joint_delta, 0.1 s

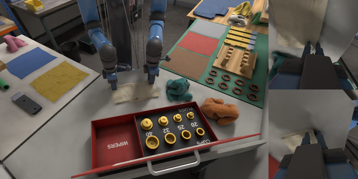R joints -4 -2 104 0 -102 103, 423 -191 15, 1 0 -100, -99 15 -1, 28. L joints -27 11 89 0 -100 -71, 457 21 15, 0 0 -100, -99 15 0, 21. Torso joints 687. Base. Camera 969 -246 625, -61 19 -77, 33 95 -2

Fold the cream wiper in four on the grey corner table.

R500500499500500500493 L500499500500501500499 B500500500
